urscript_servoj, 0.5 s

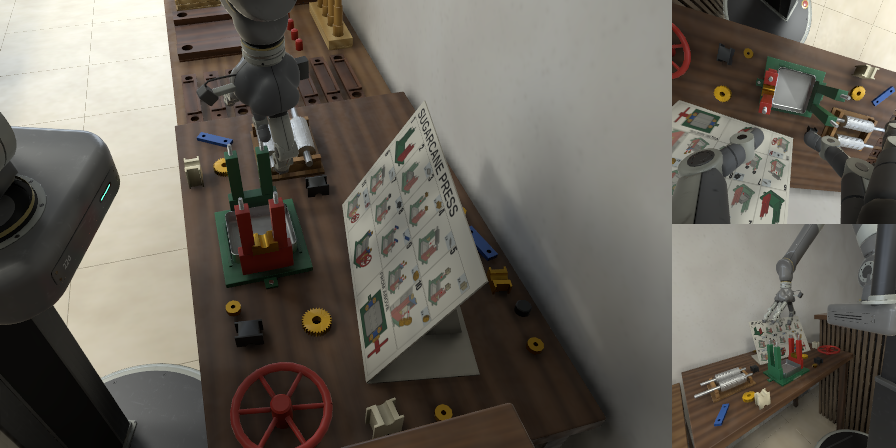R joints 6 19 48 129 -26 43 -79, 366 272 277, -3 9 -100, -51 86 9, 54, tips 0 -40 176, 30 125 157, 0 37 178, -30 124 157. Torso joints 883. Base. Camera 532 -427 845, -6 68 -73, 100 9 0
servoj([0.0971, 0.3268, 0.8416, 2.2473, -0.4515, 0.7571, -1.3849])
rq_move(165)
set_thumb([0.000, -0.040, 0.176])
set_index([0.030, 0.125, 0.157])
set_middle([0.000, 0.037, 0.178])
set_ring([-0.030, 0.124, 0.157])
set_torso([0.883])
set_base([0.000, 0.000, 0.0000])

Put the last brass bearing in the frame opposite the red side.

servoj([0.1595, 0.4576, 0.7531, 1.9913, -0.5580, 0.8680, -1.5686])
rq_move(164)
set_middle([0.000, 0.038, 0.178])
set_base([0.000, 0.000, 0.0005])
